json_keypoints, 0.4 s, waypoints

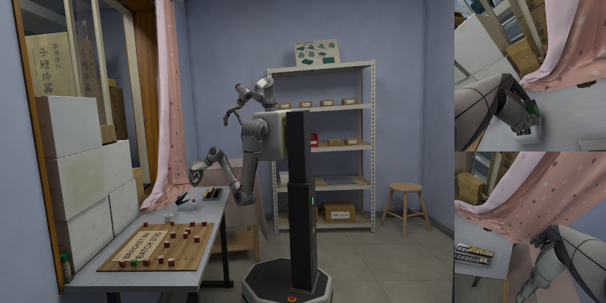R 407 -242 483, 0 0 -100, 100 0 0, 104, tips 9 -10 133, 25 112 135, 7 113 135, -11 113 131. L 519 154 147, 23 -3 -97, -79 -60 -17, 8, tips 16 -34 134, 17 -67 135, 7 -48 68, -11 -47 60. Base. Camera -474 1725 598, 43 -89 -14, -90 -42 -7
{"right": {"points": [407.2, -241.6, 603.2, 345.0, -241.6, 483.3, 468.7, -241.7, 483.0], "thumb": [8.8, -10.0, 133.1], "index": [24.9, 112.3, 134.9], "middle": [6.5, 112.7, 135.3], "ring": [-11.4, 113.1, 131.3]}, "left": {"points": [491.8, 157.2, 264.0, 507.9, 145.8, 144.9, 529.7, 162.4, 149.4], "thumb": [15.8, -33.8, 134.1], "index": [16.5, -67.1, 135.2], "middle": [7.3, -48.3, 68.0], "ring": [-10.6, -46.8, 60.4]}, "base": [0.0, 0.0, 0.000]}

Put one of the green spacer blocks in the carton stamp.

{"right": {"points": [406.9, -241.9, 603.3, 344.7, -242.0, 483.4, 468.4, -242.0, 483.1], "thumb": [8.8, -9.9, 133.1]}, "left": {"points": [467.6, 24.3, 205.2, 492.9, 4.4, 89.2, 511.0, 11.8, 93.6], "thumb": [16.8, -53.9, 126.9], "index": [19.5, -48.0, 128.2], "middle": [7.2, -48.1, 68.0]}, "base": [0.1, 0.0, 0.000]}
